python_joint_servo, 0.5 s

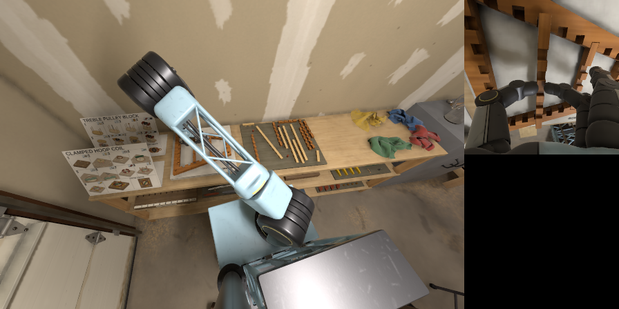R joints -42 53 -23 96 18 40 109, 684 260 81, -3 -15 -99, -13 -98 15, 9, tips 0 -18 158, 30 98 175, 0 14 160, -30 98 176. Torso joints 652. Base. Head -16 57. Camera 7 185 929, 52 -15 -84, -27 -96 0
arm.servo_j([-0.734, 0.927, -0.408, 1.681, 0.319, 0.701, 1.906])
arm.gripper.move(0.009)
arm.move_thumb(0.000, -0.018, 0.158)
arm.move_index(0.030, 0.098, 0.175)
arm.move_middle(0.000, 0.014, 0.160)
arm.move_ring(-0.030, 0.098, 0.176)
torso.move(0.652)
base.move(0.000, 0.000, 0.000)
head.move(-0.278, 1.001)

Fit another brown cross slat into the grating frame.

arm.servo_j([-0.760, 0.949, -0.430, 1.669, 0.309, 0.703, 1.940])
arm.gripper.move(0.000)
arm.move_thumb(0.000, -0.013, 0.155)
arm.move_index(0.030, 0.098, 0.176)
arm.move_middle(0.000, 0.006, 0.156)
